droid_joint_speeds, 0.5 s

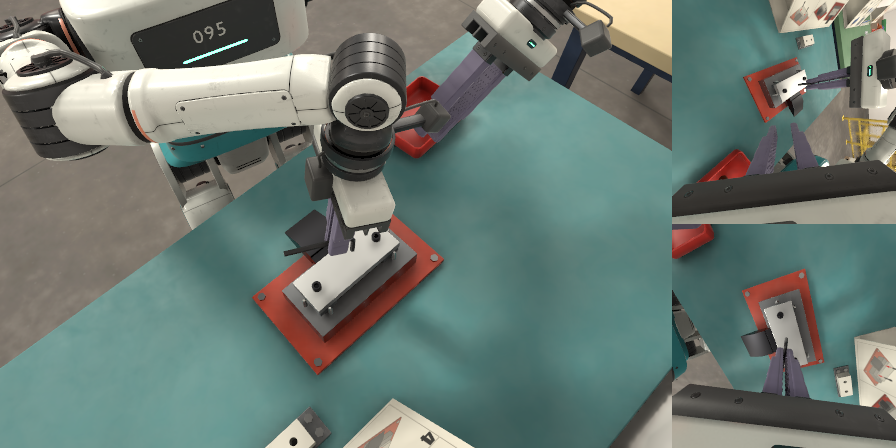R joints 114 -9 -95 52 -70 107 -20, 481 33 119, -3 -17 -99, 99 -17 0, 5. L joints 113 72 -92 103 -41 82 -144, 408 210 165, 0 -71 -71, 0 -71 71, 26. Torso joints 262. Base. Camera 750 -60 655, -47 17 -87, 43 90 -6

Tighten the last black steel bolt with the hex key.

[0.03, -0.21, 0.11, 0.09, -0.41, -0.07, -1.44, 1.00, 0.01, 0.00, 0.00, 0.00, 0.00, 0.01, 0.01, 0.80, -0.003, 0.000, 0.000, 0.000]
